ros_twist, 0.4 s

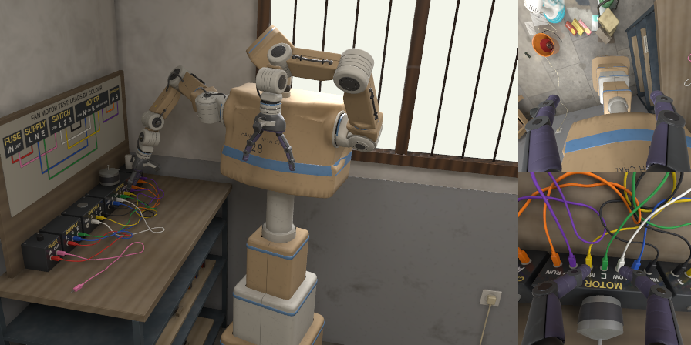R -2 -682 99, 11 -36 -93, 95 30 0, 40, tips 0 -28 146, 0 29 147. L 275 70 452, 0 0 -100, 0 -100 0, 126, tips 0 75 146, 0 -74 147. Base. Camera 1510 635 981, -83 -40 -38, -44 90 3

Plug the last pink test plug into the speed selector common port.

right_twist: {linear: {x: 0.235, y: 0.099, z: -0.004}, angular: {x: -0.01, y: -0.01, z: 0.52}}
right_gripper: {position: 0.040}
right_thumb: {thumb_x: 0.000, thumb_y: 0.000, thumb_z: 0.000}
right_index: {index_x: 0.000, index_y: 0.000, index_z: 0.000}
left_twist: {linear: {x: 0.002, y: -0.002, z: 0.000}, angular: {x: 0.00, y: 0.00, z: 0.00}}
left_gripper: {position: 0.126}
left_thumb: {thumb_x: 0.000, thumb_y: 0.000, thumb_z: 0.000}
left_index: {index_x: 0.000, index_y: 0.000, index_z: 0.000}
cmd_vel: {linear: {x: 0.000, y: 0.000}, angular: {z: 0.000}}
